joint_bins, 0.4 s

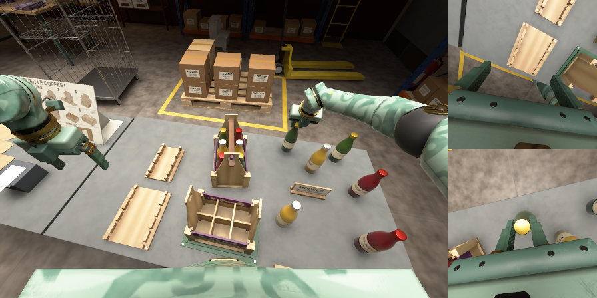R joints 81 28 -106 48 -114 57 -156, 654 -319 173, 37 -8 -93, -20 -98 1, 27. L joints 100 80 -104 120 120 -101 72, 358 381 309, 0 0 -100, 0 -100 0, 110. Torso joints 463. Base. Head 0 52. Camera 107 0 694, 62 0 -78, 0 -100 0

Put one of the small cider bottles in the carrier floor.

165 163 118 203 114 152 142 0 128 128 128 128 128 128 128 255 128 128 128 128 128 128
